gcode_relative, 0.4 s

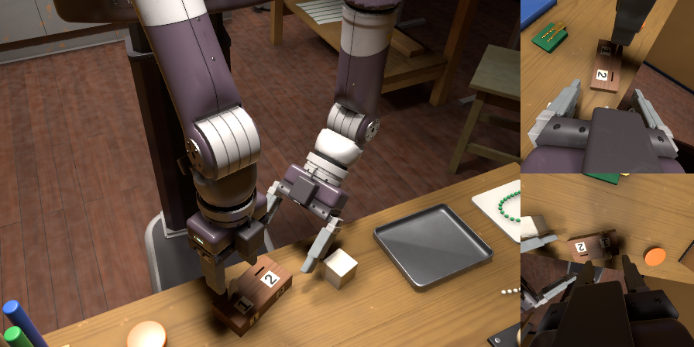R 539 -39 108, 0 0 -100, 52 -86 0, 52. L 489 54 57, 36 -61 -70, -86 -52 1, 94. Camera 902 -109 637, -69 21 -69, 29 96 0

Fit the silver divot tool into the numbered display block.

T1 G91 G1 X-0.1 Y0.5 Z-27.2 A0.5 B0.4 C-0.1 S37.9
T2 G91 G1 X12.4 Y-15.8 Z-25.6 A0.3 B0.0 C-0.2 S88.0
